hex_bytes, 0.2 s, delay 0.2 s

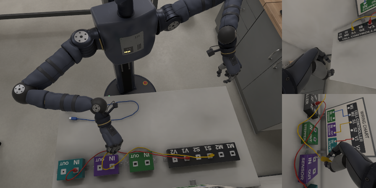R -122 832 111, -25 78 -57, 83 -14 -54, 4, tips 15 33 124, 16 58 126, 6 45 63, -10 43 56, -22 42 50. L 418 751 451, 0 100 0, -57 0 82, 14, tips 15 -26 124, 15 -67 126, 6 -44 75, -10 -40 66, -21 -39 60. Base. Camera 985, 1 90 43, 100 -1 0

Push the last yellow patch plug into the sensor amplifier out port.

78E79C9657E7721716FFF800800800800800800800800800800800800800800800800800800800800800D8B800800800800800800800800800800800800800800800800800800
